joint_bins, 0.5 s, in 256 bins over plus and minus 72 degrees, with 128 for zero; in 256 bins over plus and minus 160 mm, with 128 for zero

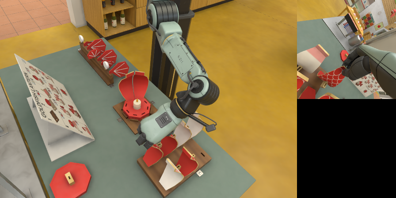R joints -86 45 42 -42 -91 65, 261 628 968, 10 -32 -94, 97 26 2, 0, tips 19 46 149, 30 66 150, 8 65 150, -13 49 73. Torso joints 787. Base. Camera 440 966 1584, -29 -62 -73, -93 37 6

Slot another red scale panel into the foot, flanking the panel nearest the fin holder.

128 117 161 126 122 98 1 128 129 128 128 128 128 128 128 128 128 129 125 128 128 128 128
